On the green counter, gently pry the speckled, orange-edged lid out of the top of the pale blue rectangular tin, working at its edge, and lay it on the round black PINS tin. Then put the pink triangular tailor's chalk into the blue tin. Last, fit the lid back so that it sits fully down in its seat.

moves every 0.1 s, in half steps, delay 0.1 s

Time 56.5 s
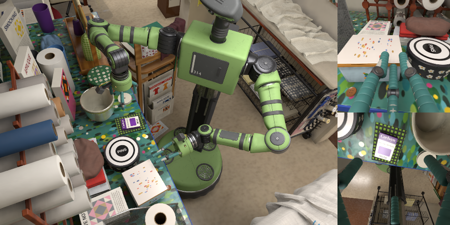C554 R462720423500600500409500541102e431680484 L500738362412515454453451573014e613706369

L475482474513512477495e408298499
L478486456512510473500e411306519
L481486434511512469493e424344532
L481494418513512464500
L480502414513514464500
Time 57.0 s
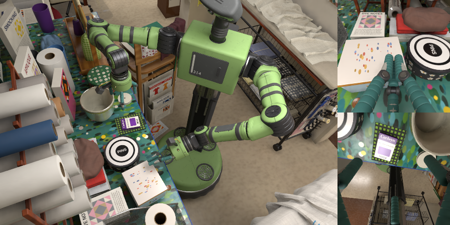C554 R461720423500600500409500541102e431680483 L494734355413535466452453574002e597669369

L477512426512512467500
L472520445509512473500
L475520471505508481500
L484512490503504490500
hold
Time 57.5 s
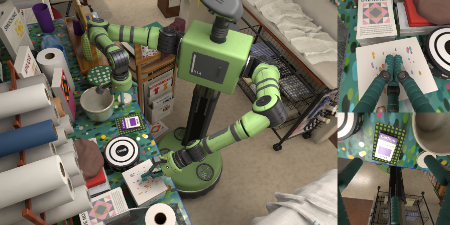C554 R462720423500600500409500541102e431679484 L489737341421556477449459575002e588664372

hold
hold
hold
L500512500
L500520503
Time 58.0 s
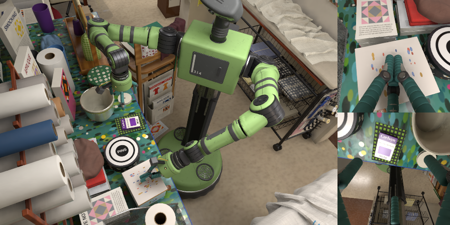C554 R462720423500600500409500541102e431679484 L488737341421557477448459575002e587664372

L501526502
L501524502
L502524499
L500524500
L500530500
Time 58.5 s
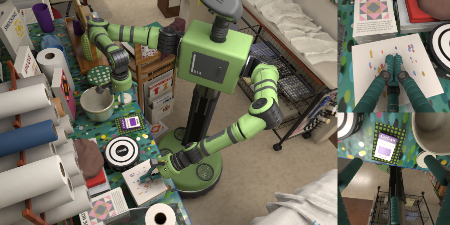C554 R462720423500600500409500541102e431679484 L488740341421557477449459575002e587667371

L500534500
L500540500
L500544500
L500542500
hold
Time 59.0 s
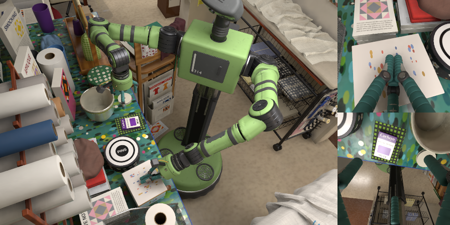C554 R462720424500600499409500541102e431679484 L488741341420555476449459576002e588670371

L500542500
hold
hold
L500520500
L500498500505502493510
L500472500505502493505
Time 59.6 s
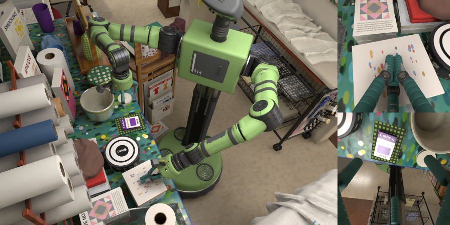C554 R462720424500600499409500541102e431679484 L488741341420555476449459576002e588670371

L500446500502500496526
L498420501
L500410503500500500540
L501422502500502500540
L500452497500502500540
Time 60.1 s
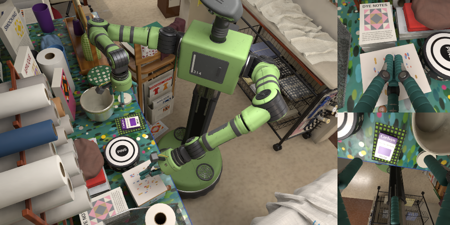C554 R462720423500600500409500541102e431679483 L488728341421557477449459575004e588659374

L499480496500502500540
L500498497500502500540
hold
L501500502500500500500
hold
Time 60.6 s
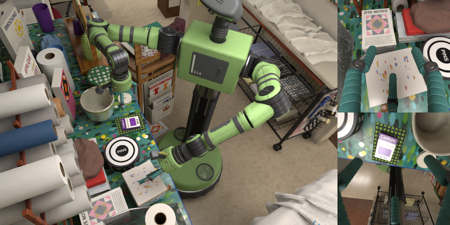C554 R461720423500600500409500541102e431679484 L488724340421557478450459576065e589656375

hold
hold
hold
hold
L525480516495500507537
L552460533493500513500
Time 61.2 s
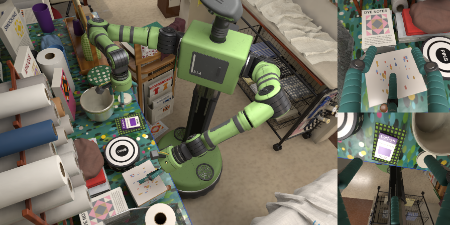C554 R461720423500600500409500541102e431679484 L488724341421557478449459576065e589656375

L576442545489500519500
L578442548489500519500
L556458535491500515500
hold
hold
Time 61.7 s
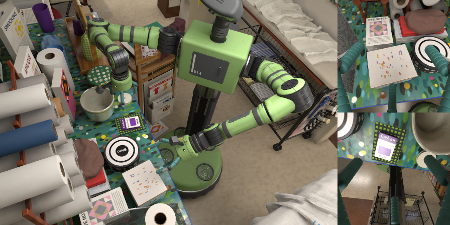C554 R462720423500600500409500541102e431679484 L501714348415546474454459578102e606649376

hold
hold
hold
hold
hold
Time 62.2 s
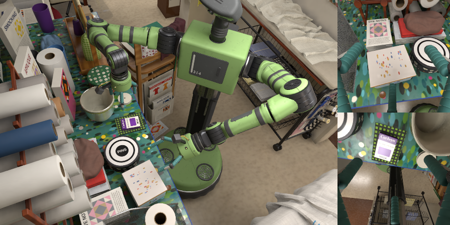C554 R461720423500600500409500541102e431679484 L501714349415545474454459579102e607649376

hold
hold
hold
hold
hold
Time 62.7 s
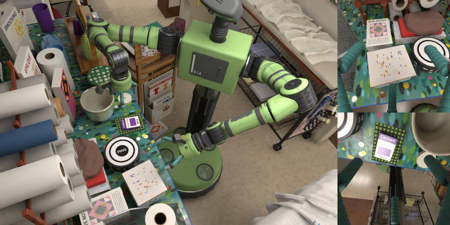C554 R461720423500600500409500541102e431679484 L502714349415545474454459579102e607649376

hold
hold
hold
hold
hold
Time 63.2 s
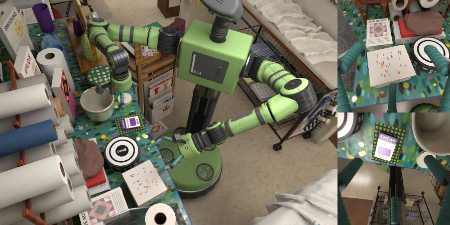C554 R461720423500600500409500541102e431679484 L502714349415545474454459579102e607649376

done
